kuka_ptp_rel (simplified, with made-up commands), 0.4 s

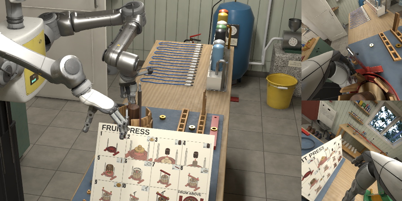R joints -6 134 -4 129 85 -28 57, 536 -426 362, 0 0 -100, 100 0 0, 104, tips 9 -10 133, 25 112 135, 7 113 135, -11 113 131. L joints 94 38 -87 118 104 -99 -149, 515 67 205, 12 -15 -98, 38 -91 19, 4, tips 16 -37 135, 25 -56 132, 9 -58 130, -11 -44 71. Torso joints 833. Base. Camera 898 -1660 1110, -15 88 -45, 98 18 2

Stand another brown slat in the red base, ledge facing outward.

L: PTP_REL {A1 -0.73, A2 -0.34, A3 -0.47, A4 0.02, A5 -0.92, A6 0.38, A7 0.25}
L: GRIP(0.0)
